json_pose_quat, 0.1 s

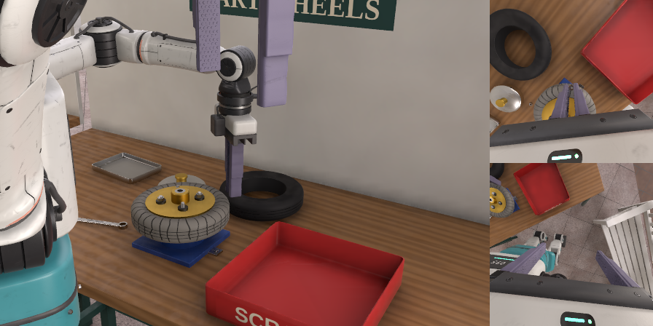R 280 -277 492, 0 0 -100, 0 -100 0, 128. L 497 186 127, -2 0 -100, -13 -99 0, 12. Base. Camera 53 -747 620, 41 82 -39, 90 -44 1
{"right": {"position": [0.280, -0.277, 0.492], "rotation": [0.000, -1.000, 0.001, -0.001], "gripper": 0.128}, "left": {"position": [0.497, 0.186, 0.127], "rotation": [0.002, 0.998, -0.065, -0.008], "gripper": 0.012}, "base": [0.000, 0.000, 0.000]}

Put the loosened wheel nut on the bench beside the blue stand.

{"right": {"rotation": [0.000, -1.000, 0.001, 0.000]}, "left": {"position": [0.531, 0.183, 0.078], "rotation": [0.000, 0.953, -0.304, 0.002], "gripper": 0.000}}
